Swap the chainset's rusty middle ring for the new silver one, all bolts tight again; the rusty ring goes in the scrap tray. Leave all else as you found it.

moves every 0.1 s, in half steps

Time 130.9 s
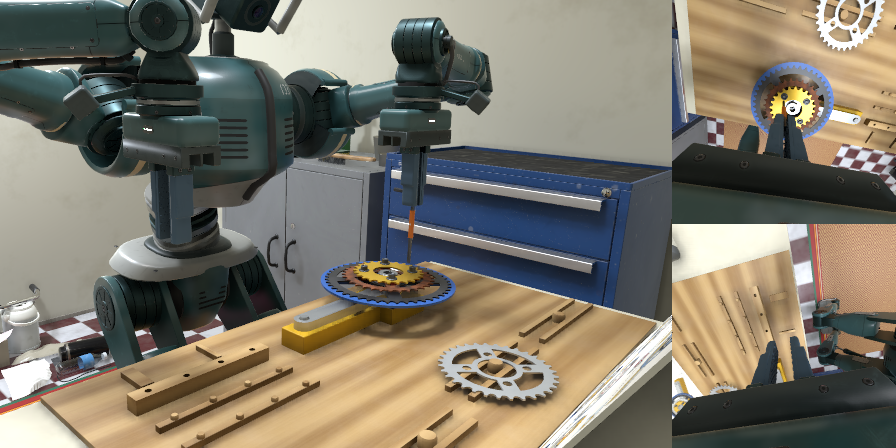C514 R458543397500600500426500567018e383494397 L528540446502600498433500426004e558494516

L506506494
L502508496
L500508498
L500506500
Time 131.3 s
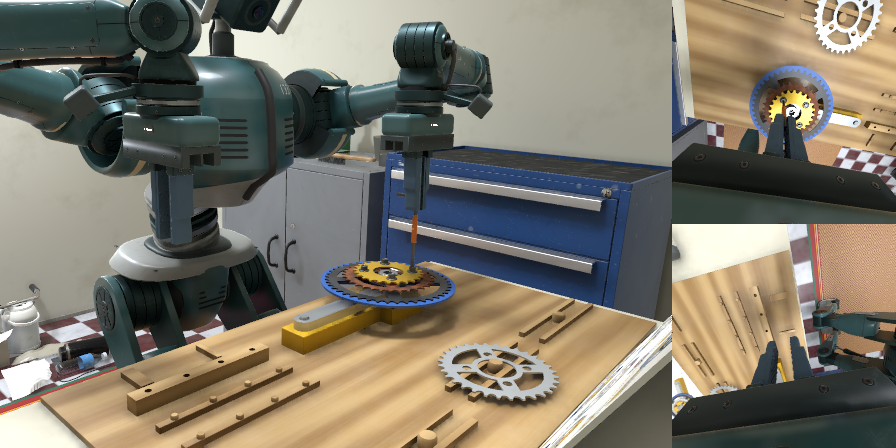C514 R458543397500600500426500567018e383494397 L529541445503600498433500426004e558495515

L500506500
L500500500500500500500
hold
hold
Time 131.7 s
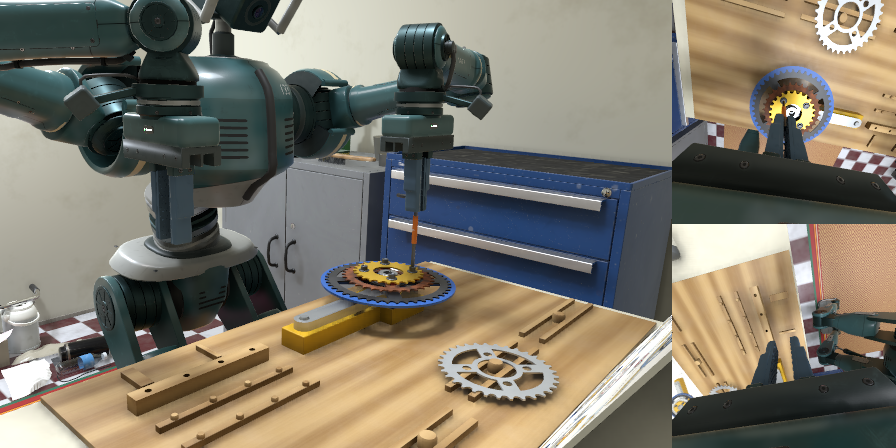C514 R458543397500600500426500567018e383494397 L529541446503600498433500426004e558495515

hold
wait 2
L500500500500486500500
L500500500500480500500
L500502500500508500500
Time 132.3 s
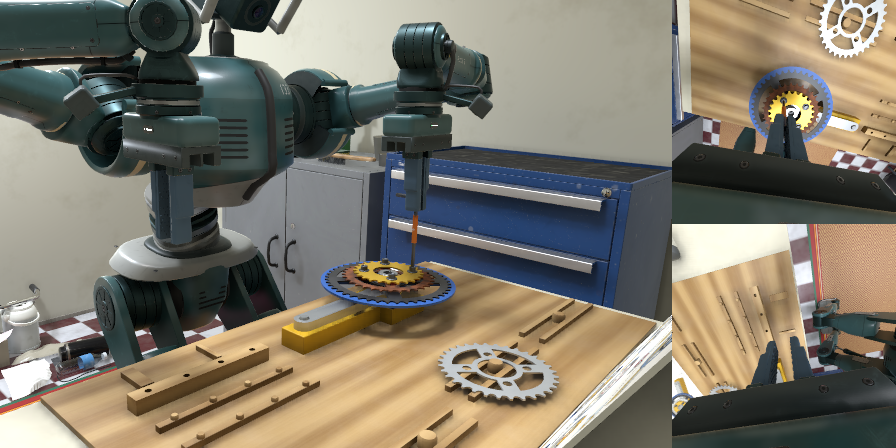C514 R458543397500600500426500567018e383494397 L529541446503600498438500421004e558495515

L500502500500538500500
L500502500500522500500
L500500500500492500500
L500500500500484500500
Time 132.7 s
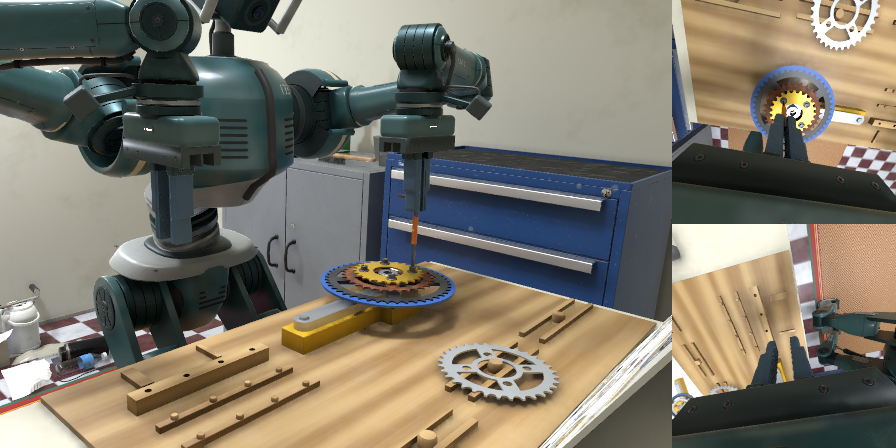C514 R458543397500600500426500567018e383494397 L529542446503600498430500429004e559496515

hold
hold
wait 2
L500502500
hold
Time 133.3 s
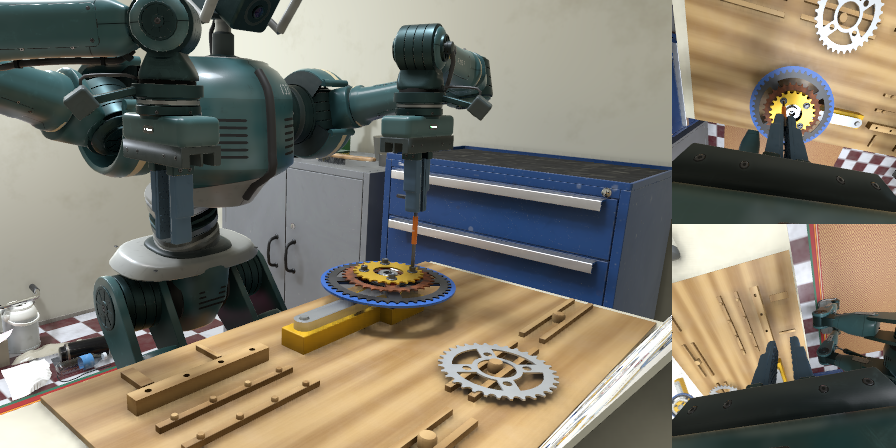C514 R458543397500600500426500567018e383494397 L529542446503600498432500426004e559496515

hold
hold
L500500500500450500500e496486500
L500500500500402500500
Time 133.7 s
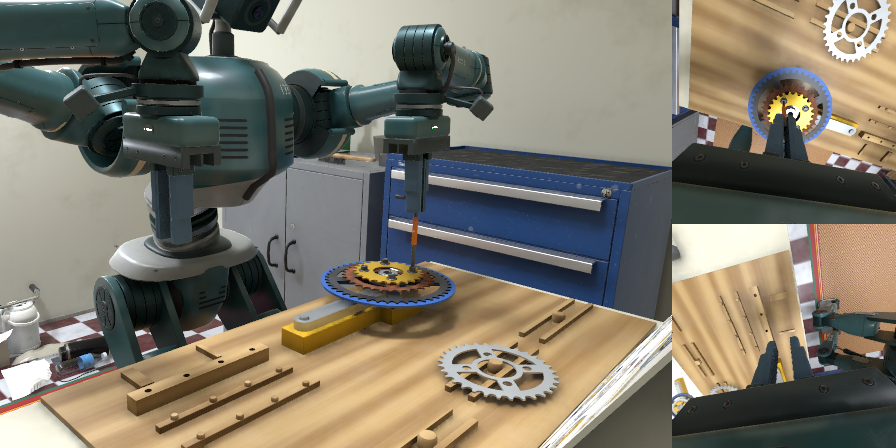C514 R458543397500600500426500567018e383494397 L529542446504600498451500413004e558495515

L498500498500382500500
L498500498500380500500e492484496
L498500500500380500500
L500500500500378500500
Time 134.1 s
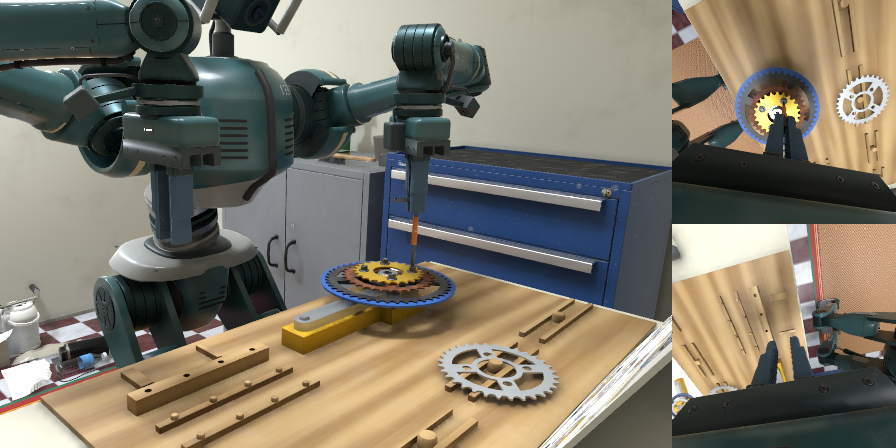C514 R458543397500600500426500567018e383494397 L529542445504600501534500406004e557492514

L500500500500380500500e492482496
L500500500500380502500
L500500500500380500500e494482500
L500500500500378500500
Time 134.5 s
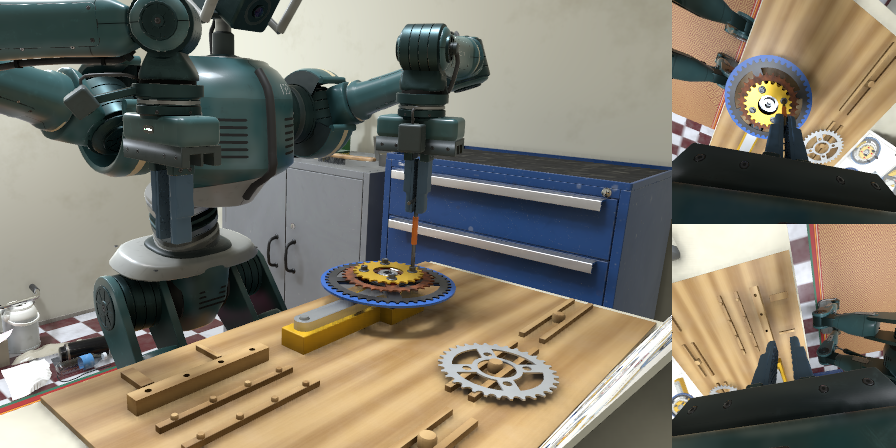C514 R458543397500600500426500567018e383494397 L529542445502600503594499465004e556488514

L500500500500380500500e494480504
L500500500500380502500
L500500500500380502500e494480506
L500500500502380502500
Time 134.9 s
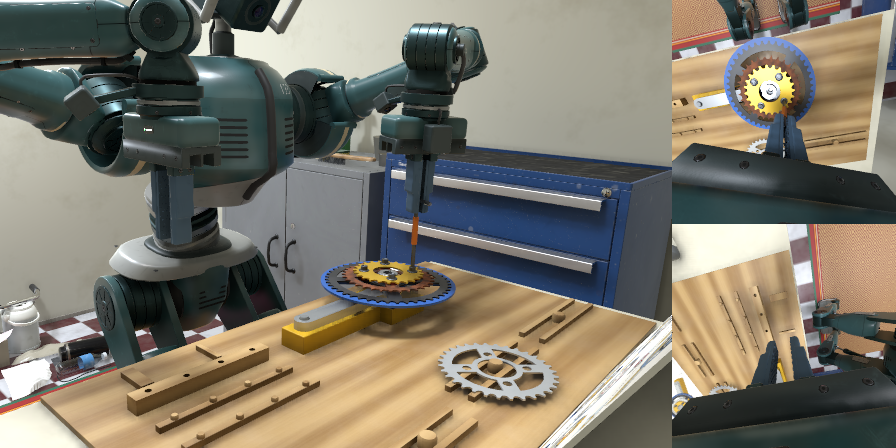C514 R458543397500600500426500567018e383494397 L530542445498600503587500550004e554485515

L498500502502380500500
L498500502500380500500e492476510
L498500502500382502500
L498500502500380502500e490472510
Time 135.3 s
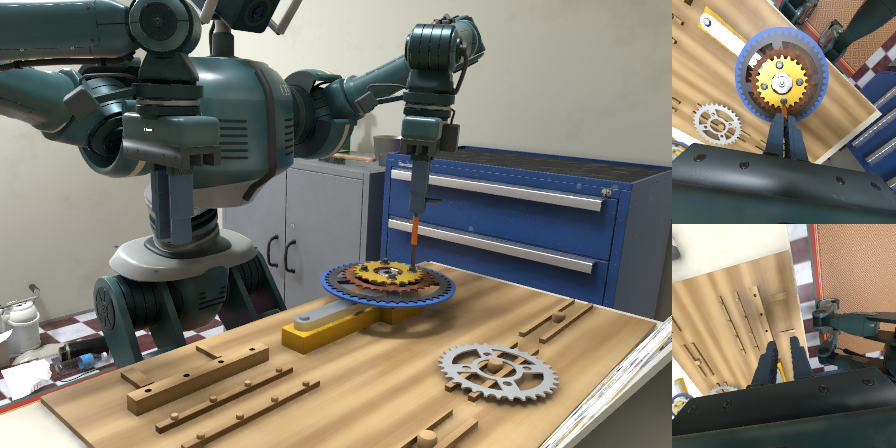C514 R458543397500600500426500567018e383494397 L530542445497600500518500598004e553480517

L498502502502380502500
L498502502500380502500e484468508
L496502502500380500500
L496502500502388500500
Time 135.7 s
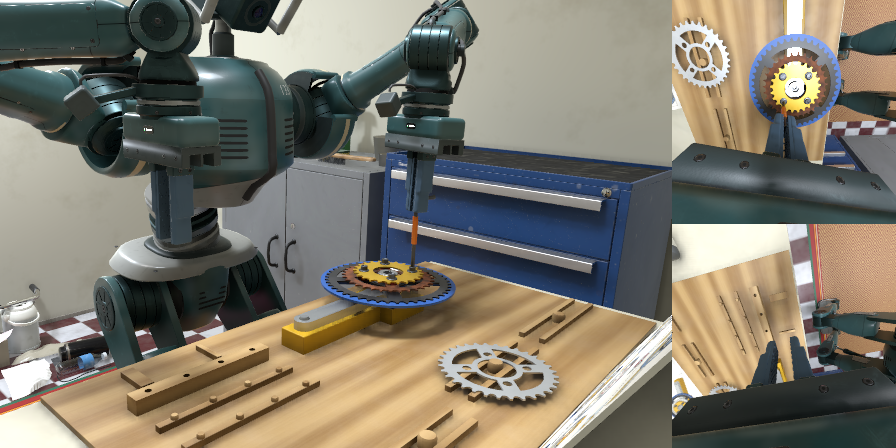C514 R458543397500600500426500567018e383494397 L530542446498600497437501577004e550473519

L498502500502428502500
hold
L498502502500496502500
hold
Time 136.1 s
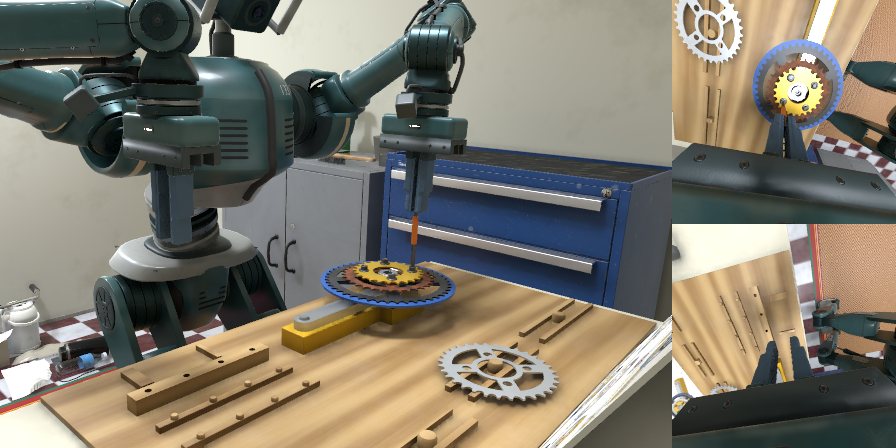C514 R458543397500600500426500567018e383494397 L530542446498600497421501562004e548471519

hold
L498502500500510502500
R506502504 L498500500500518502500
R536508522500502500500 L498486500
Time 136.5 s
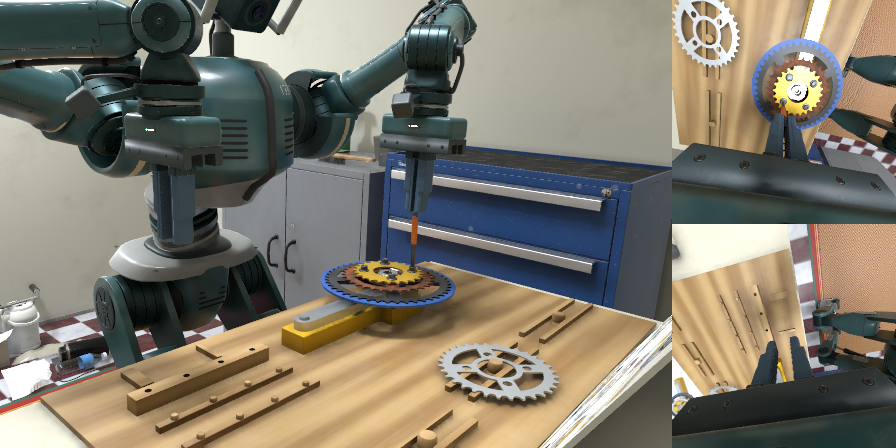C514 R459543398500600500426500567018e383494397 L530542446498600497426501567004e549472519

R568516543 L502472506502506502500e496488508
R586522553500502500500 L526468536
R587522555500504500500 L555478571500500498500
R589522557e604458497 L567482589
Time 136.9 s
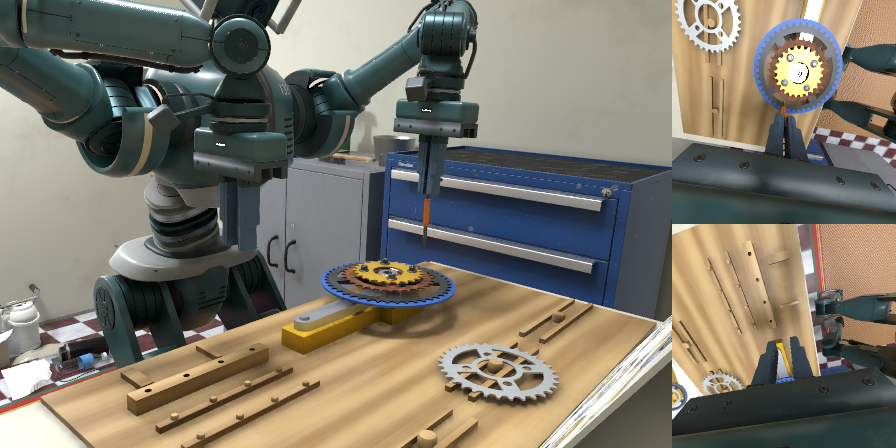C514 R476547409499600500427500569018e400485394 L537536455498600497426500567004e551470527

R587522557500504498500e606464503 L567482591502498498500
R588522553500504498500e608472509 L565482589
R588522553500504498500 L567484591
R587522555 L567484591502498498500e511514592
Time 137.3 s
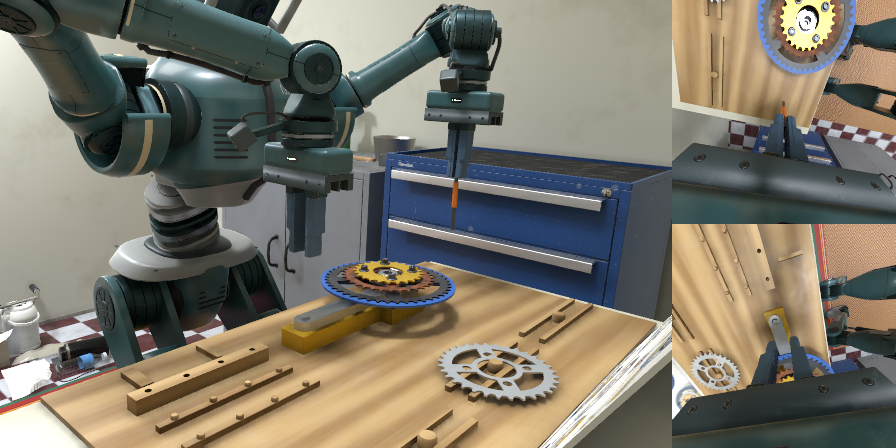C514 R494552420499600500429500570018e423478396 L551533474498600497425500567004e556471548

R587522555500504500500 L567482591e505516588
R587520555 L565482589e501520586
R587522555502504498500 L567484589504498500500e499526580
R586526553502504498500 L567482589e497528576
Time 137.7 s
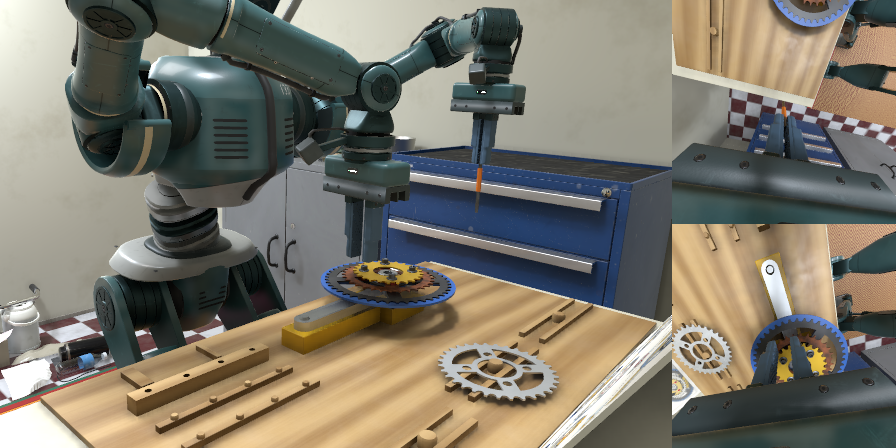C514 R512557432499600500431499572018e445478402 L564529493499600499424500565004e557476567

R578528547500504498500 L567482589502498498500e495532570
R548522528 L567482589502498498500e491532568
R516514510 L561484585502498498500
L538488552
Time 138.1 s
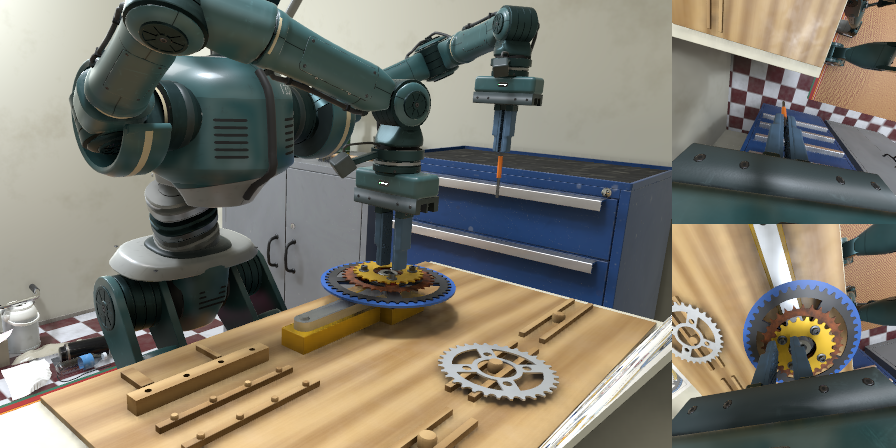C514 R520561437500600500432500573018e456481407 L577526511499600499424500565004e555483581

L514496518
R500500498
hold
hold
hold
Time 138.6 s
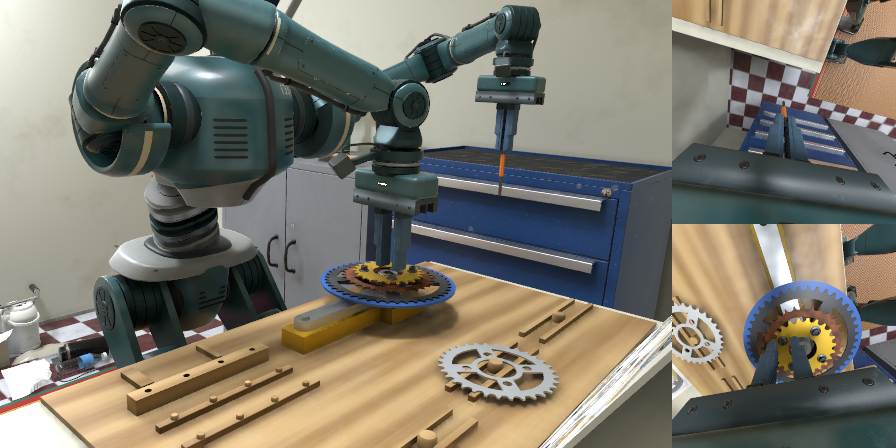C514 R520561437500600500432500573018e456481407 L578525512500600500424500565004e555484582

R502506500
R504514498
R504518498
R504514500
